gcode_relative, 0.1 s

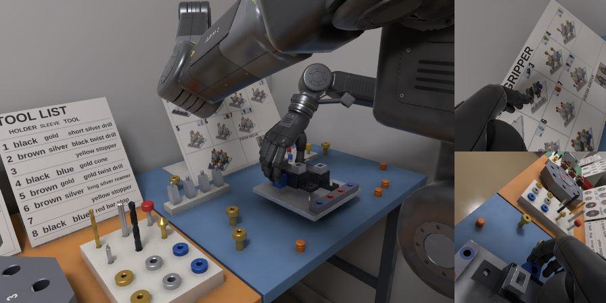R 379 15 99, 1 0 -100, -21 98 0, 64, tips 15 9 125, 22 88 125, 5 88 126, -13 81 122, -27 83 109. L 660 83 252, 0 0 -100, -91 42 0, 96, tips 15 12 123, 21 -106 124, 4 -106 125, -13 -107 122, -28 -104 102. Base. Camera -187 456 425, 84 -42 -36, -46 -88 -4

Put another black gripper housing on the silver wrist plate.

T1 G91 G1 X0.1 Y-0.2 Z-2.5 A0.0 B0.0 C0.0 S48.7
T1 M100 (thumb) 1.7 0.0 0.0
